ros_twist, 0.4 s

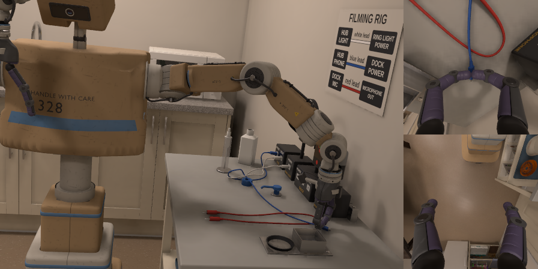R 391 -120 297, 0 0 -100, 0 100 0, 126, tips 0 -74 146, 0 74 147. L 322 709 10, -8 9 -99, -71 69 12, 0, tips 0 9 129, 0 -7 129. Base. Camera 1356 179 533, -95 15 -26, 13 99 11

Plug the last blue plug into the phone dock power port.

right_twist: {linear: {x: 0.000, y: 0.000, z: 0.000}, angular: {x: 0.00, y: 0.00, z: 0.00}}
right_gripper: {position: 0.126}
right_thumb: {thumb_x: 0.000, thumb_y: 0.000, thumb_z: 0.000}
right_index: {index_x: 0.000, index_y: 0.000, index_z: 0.000}
left_twist: {linear: {x: -0.009, y: 0.010, z: 0.000}, angular: {x: -0.07, y: -0.07, z: 0.00}}
left_gripper: {position: 0.002}
left_thumb: {thumb_x: 0.000, thumb_y: 0.008, thumb_z: 0.003}
left_index: {index_x: 0.000, index_y: -0.013, index_z: 0.002}
cmd_vel: {linear: {x: 0.000, y: 0.000}, angular: {z: 0.000}}
